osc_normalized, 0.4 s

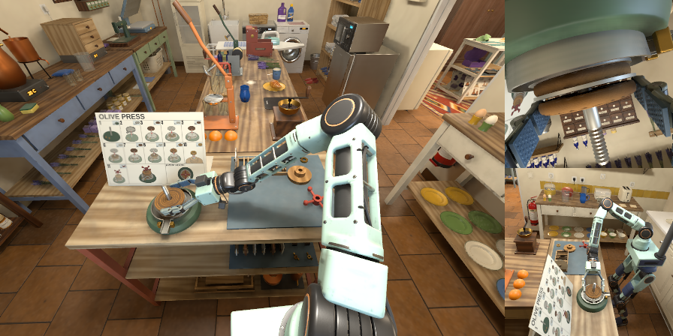R 465 377 82, 6 94 -34, -100 7 0, 100. Base. Camera 2 128 657, 72 -6 -70, -9 -100 0

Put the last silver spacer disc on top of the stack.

[-0.002, -0.013, 0.017, -0.013, 0.001, 0.000, -0.67, 0.000, 0.000, 0.000]
